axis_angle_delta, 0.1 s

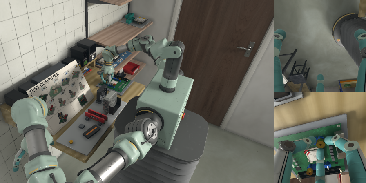R 533 -441 51, 0 0 -100, 71 -71 0, 22, tips 0 -19 147, 17 10 146, -17 10 146. L 329 427 307, 0 0 -100, 30 -95 0, 142, tips 0 82 147, 71 -41 147, -71 -41 147. Base. Camera -89 765 1011, 24 -76 -60, -92 -38 12

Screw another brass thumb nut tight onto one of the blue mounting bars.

right position: 0.0 0.0 -0.2; rotation: 0.00 0.00 1.00 25.5; thumb: 0.0 0.0 0.0; index: 0.1 0.1 0.0; middle: -0.1 0.0 0.1
left position: 0.0 0.0 0.0
base: 0.0 0.0 0.0
